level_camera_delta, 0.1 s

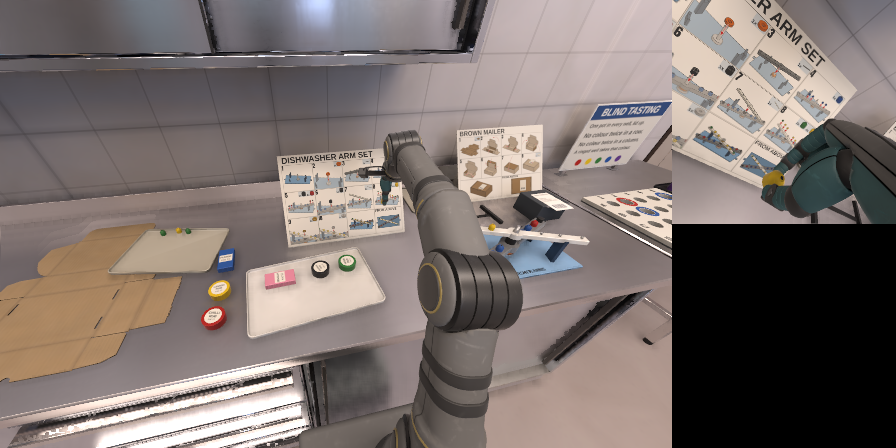R 138 365 595, 1 100 1, 14 -1 99, 4, tips 13 28 104, 13 52 105, 5 37 52. Base. Camera 564, 0 61 80, 100 0 0

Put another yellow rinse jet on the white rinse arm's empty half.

R500500500500500500496t501511497i501490497m500500500 B500440501
